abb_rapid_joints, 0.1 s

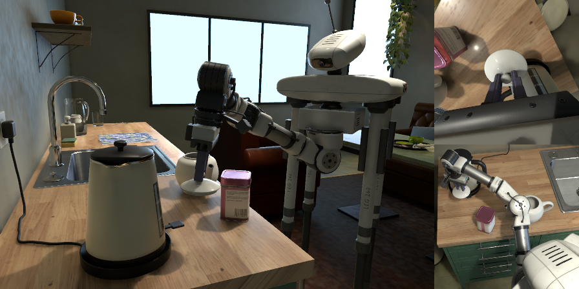R joints 43 116 -83 63 -78 107 -95, 837 -114 176, 7 -12 -99, 89 45 0, 20. Torso joints 636. Camera 1408 317 400, -81 -55 -21, -56 83 2
MoveAbsJ [43.2,116.0,-83.0,62.5,-77.6,106.6,-95.2], vmax, fine, tool0;
g_MoveTo 20.4;
Set_torso [636.5];

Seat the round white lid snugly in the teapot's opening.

MoveAbsJ [51.9,117.7,-79.1,69.6,-74.9,108.0,-95.2], vmax, fine, tool0;
g_MoveTo 0.0;
